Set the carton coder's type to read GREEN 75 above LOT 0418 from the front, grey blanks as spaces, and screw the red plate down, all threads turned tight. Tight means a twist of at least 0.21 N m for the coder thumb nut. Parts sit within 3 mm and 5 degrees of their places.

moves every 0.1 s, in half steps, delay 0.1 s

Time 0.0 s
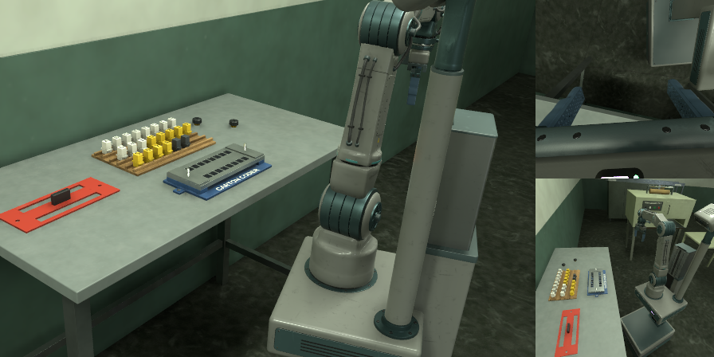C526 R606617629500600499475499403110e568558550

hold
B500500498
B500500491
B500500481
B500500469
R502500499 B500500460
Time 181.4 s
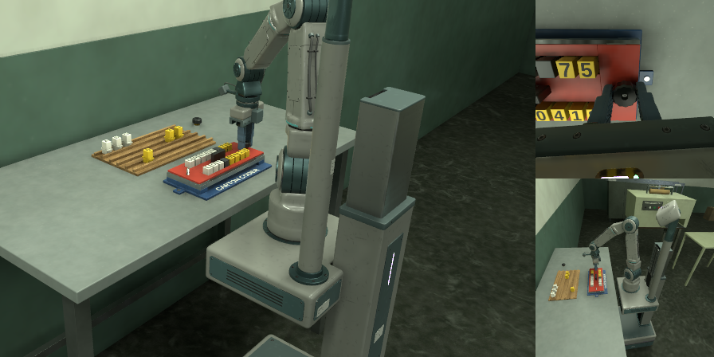C526 R499671655501600500549500587029e532558594

hold
hold
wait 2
R501476502
R498454507500500500506
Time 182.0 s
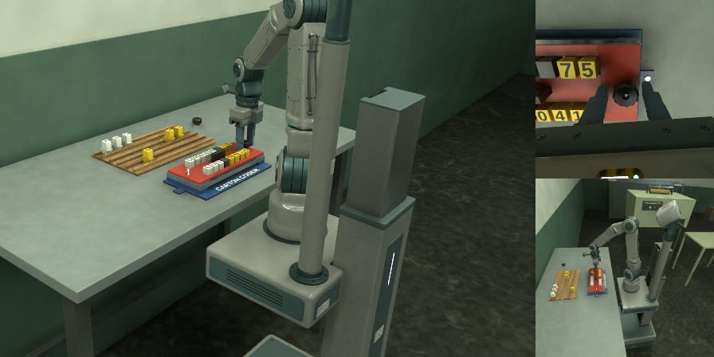C526 R499671655501600500550500587044e532558594

R479448532
R460462562498496501500
R446480588498472501500e505518592
R444492595500442500500
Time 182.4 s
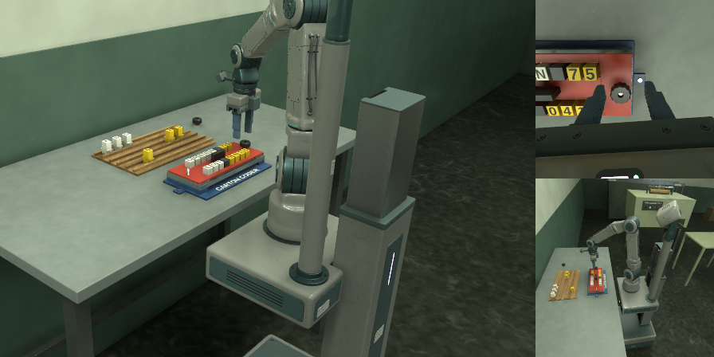C526 R495662661500600500549500587050e531558596

R443498597501412502500
R439502598500392500500
R439504598500382500500e500552614
R441502598501380502500e500560612
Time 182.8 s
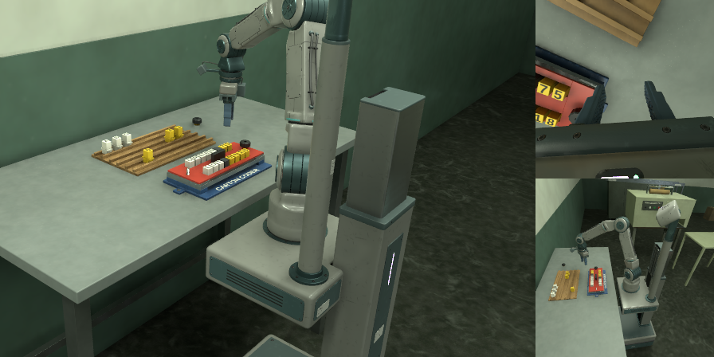C526 R483661680501600499496501600050e532565618

R443500597501382502500e495568607
R440502596502382501500e485576601
R438502597502382501500e475586595
R440504596502380499500e463594590
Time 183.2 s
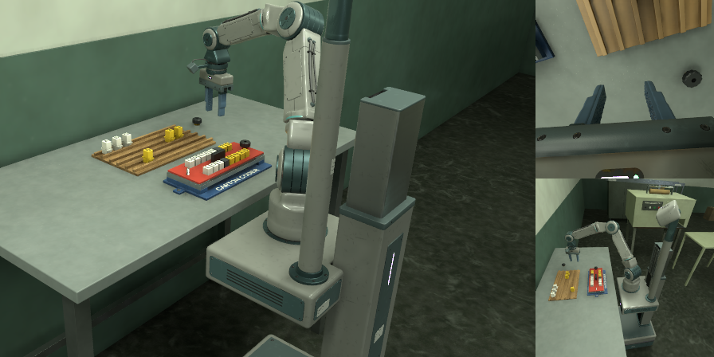C526 R471661700500600499423501564050e530579640

R444512593502380499500
R449526583500382500500
R464540561501382502500
R477548537501384502500
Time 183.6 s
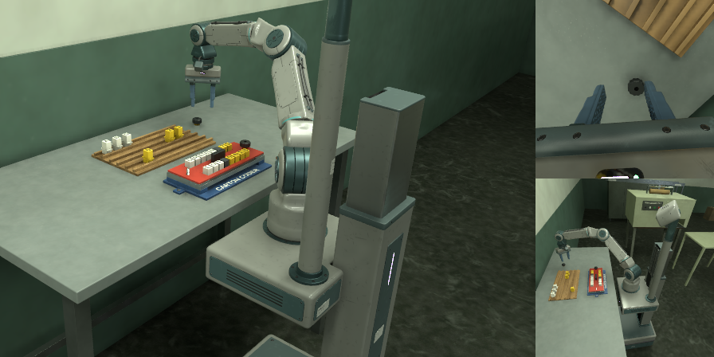C526 R459664719501600499401501485050e521598657

R490540517502398501500e500540523
R495528505502420499500e508526516
R501514502502452499500e508512508
R500504500
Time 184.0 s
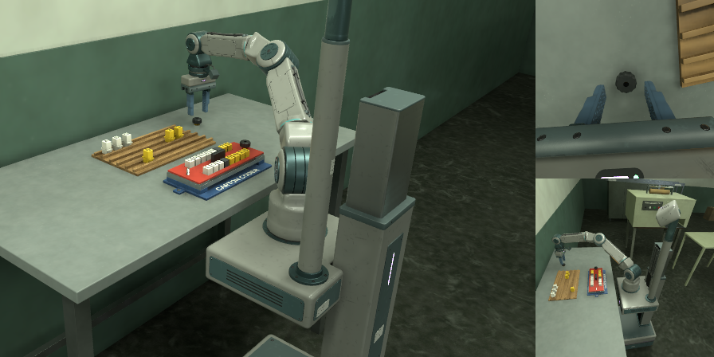C526 R456672724500600499435500424050e519608663

hold
hold
R498520499500510500496
R496540499500518500500
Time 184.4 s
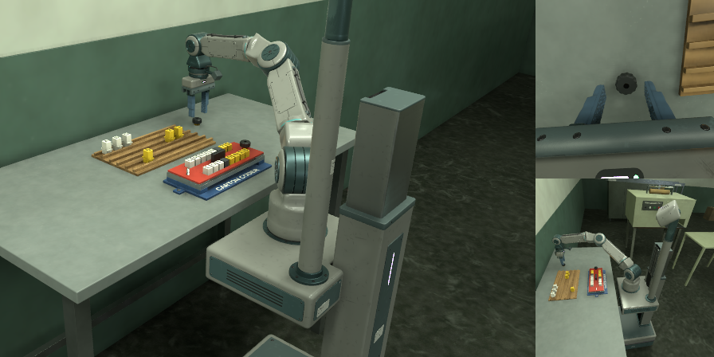C526 R456673724501600500441500419050e520609663

R496544499500522500500
R498530499501522502500
R499514498501514502500
R500504500500506500500
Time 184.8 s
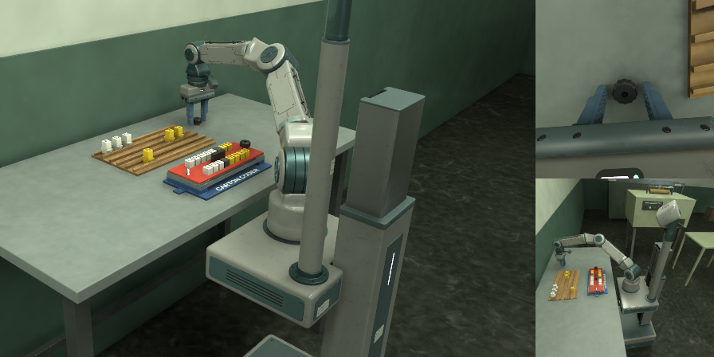C526 R455680724500600500431500428046e519611664

hold
R500500500500500500478
hold
hold
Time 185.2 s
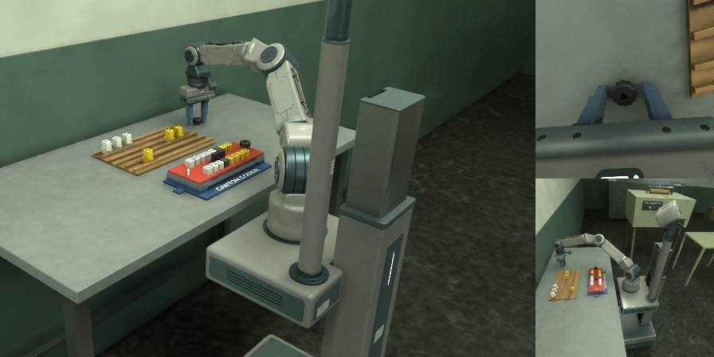C526 R455681724500600500429500430041e519611664

hold
hold
R500500500500500500494
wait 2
R500476500
R499450498500496500500
R500420492500480500500
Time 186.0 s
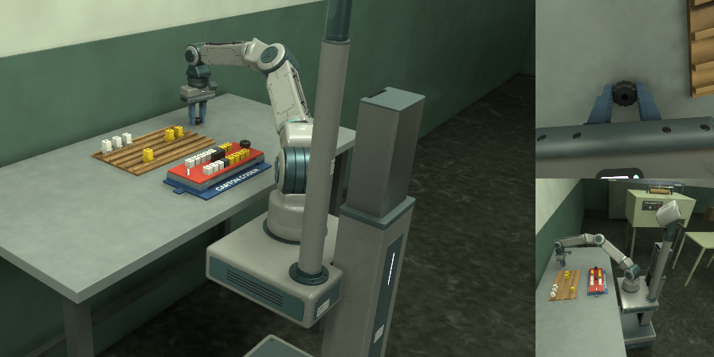C526 R455680724500600500429500430029e519610664

R501410479500460500500
R505424447500442500500e533450477
R509452413500428500500e557442473
R510480394500422500500e567442470
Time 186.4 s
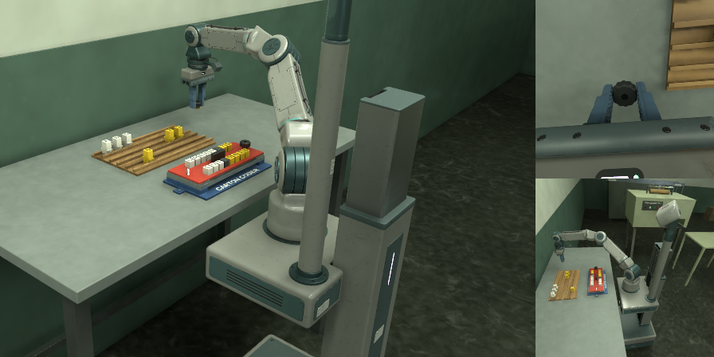C526 R456663719500600500448500415029e521602660

R510492388498420501500e562450469
R510500386498420501500e557458471
R510500386498420501500e551466472
R510500386500420500500e547472475
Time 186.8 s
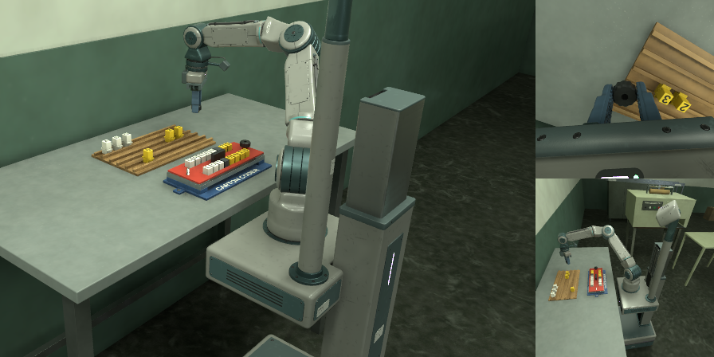C526 R458661697500600500501500400029e534592653

R510500386500418500500
R510500386498418501500
R508500386498420499500e534490487
R508500388498420501500e531496492
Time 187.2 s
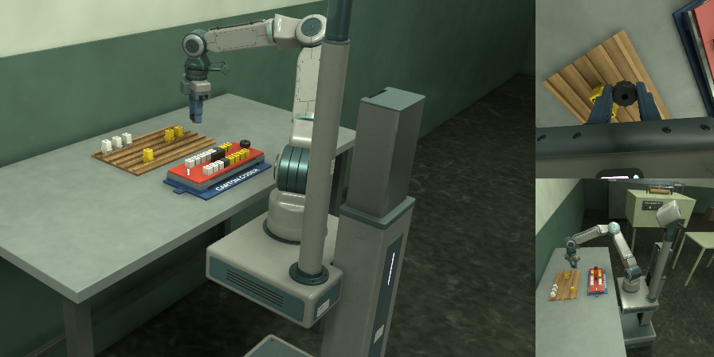C526 R460661674500600501556501417029e543586648

R508500388498420501500e528500497
R510500388498420501500e523504500
R510500388500420500500e516510504
R510500388500420500500e509514510
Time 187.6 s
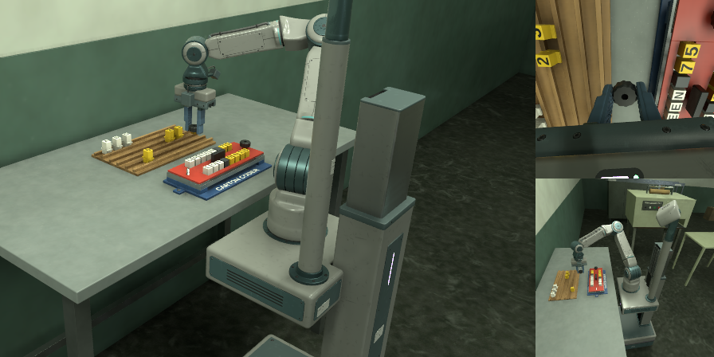C526 R462661651500600500592500460029e549585647

R508498386498420501500
R508498386498422499500
R508500388498422499500
R509500392498420501500
